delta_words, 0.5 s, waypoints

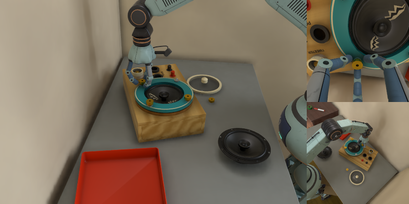R -37 555 921, 0 100 0, -47 0 -89, 30, tips 0 -23 146, 20 12 146, -20 11 146. Base. Camera 688, 0 58 82, 100 -1 0

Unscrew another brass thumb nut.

R right 0 cw 68 open 1t500500500i500500500m499501500 B500500500
